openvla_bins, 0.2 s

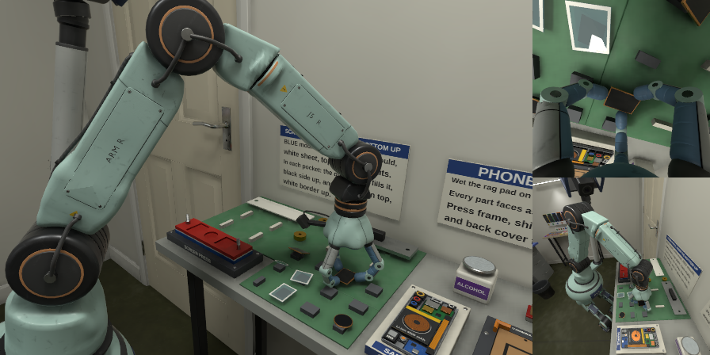R 159 206 698, 0 95 33, 75 -22 63, 40, tips 0 -29 132, 24 14 133, -24 14 132. Base. Camera 422, 0 -94 -33

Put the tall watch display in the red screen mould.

128 128 128 128 128 128 59 128 131 128 128 128 128 127 128 128 128 128 128
